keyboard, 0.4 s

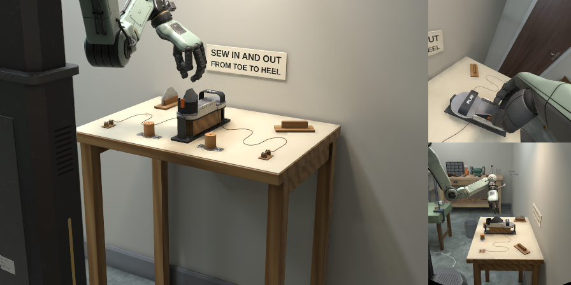R -68 402 1792, 8 99 14, 81 2 -59, 21, tips 19 36 148, 31 76 150, 8 77 150, -13 48 80. Base. Camera 1380, 0 33 95, 100 -1 0

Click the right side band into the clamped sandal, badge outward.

> a6 r3 w8 k1 q11
